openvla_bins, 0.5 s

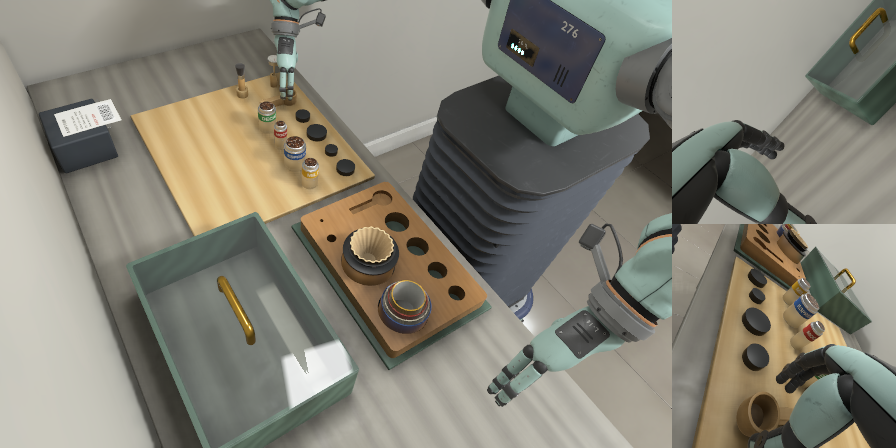R -113 -325 1145, -8 61 79, -6 79 -61, 52, tips 13 7 105, 20 71 105, 5 72 105. L 224 170 561, -8 61 79, 85 -38 37, 81, tips 13 10 103, 18 -89 104, 3 -89 105. Base. Camera 1529, 8 -61 -79

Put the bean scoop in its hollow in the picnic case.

127 136 138 128 128 128 115 128 133 128 128 121 128 128 121 128 128 128 128 128 128 128 255 128 128 128 128 128 128 128 128 128 128 128 128
